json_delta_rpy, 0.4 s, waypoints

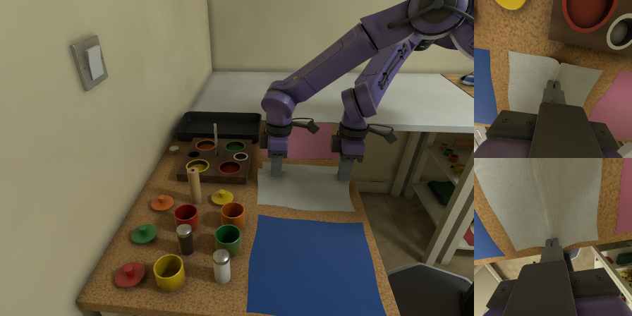R 425 179 41, 1 0 -100, 34 -94 0, 2. L 594 239 41, 0 0 -100, 35 -94 0, 2. Base. Camera 363 887 532, 40 -73 -55, -89 -46 -3

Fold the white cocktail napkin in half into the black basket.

{"right": {"position": {"x": 0.5, "y": -2.2, "z": 53.0}, "rotation": {"roll": 0.3, "pitch": -0.7, "yaw": 0.0}, "grip": 0.03}, "left": {"position": {"x": -0.6, "y": -1.5, "z": 52.4}, "rotation": {"roll": 0.5, "pitch": -1.0, "yaw": -0.4}, "grip": 0.03}}
